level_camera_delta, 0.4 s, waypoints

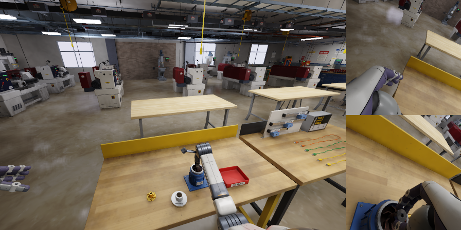R 157 629 649, 1 100 -1, 14 0 99, 17, tips 16 29 124, 25 60 126, 6 62 125, -9 40 58, -21 40 53. L -440 329 285, 61 58 53, 72 -14 -68, 96, tips 15 12 123, 21 -106 124, 4 -106 125, -13 -107 122, -28 -104 102. Base. Camera 1643, 0 40 92, 100 0 0

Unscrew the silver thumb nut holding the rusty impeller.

R501500500499396501485t501516495i498491497m500491496r500501499l500501499 L500500500 B500500500
